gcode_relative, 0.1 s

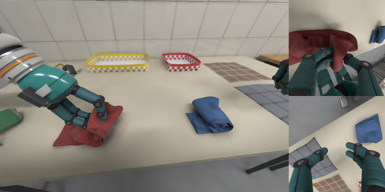R 367 -355 927, 0 -1 -100, 33 94 -1, 45, tips 0 -31 146, 12 30 147, -12 30 147. L 347 118 848, 2 -51 -86, 4 -86 51, 10, tips 0 14 144, 12 -13 145, -12 -12 145. Base. Head 0 40. Camera 193 0 1050, 77 0 -64, 0 -100 0

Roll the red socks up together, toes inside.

T1 G91 G1 X0.0 Y0.0 Z0.0 A0.0 B0.0 C0.0 S45.0
T2 G91 G1 X0.0 Y5.1 Z-3.1 A-3.6 B-0.3 C0.0 S0.0
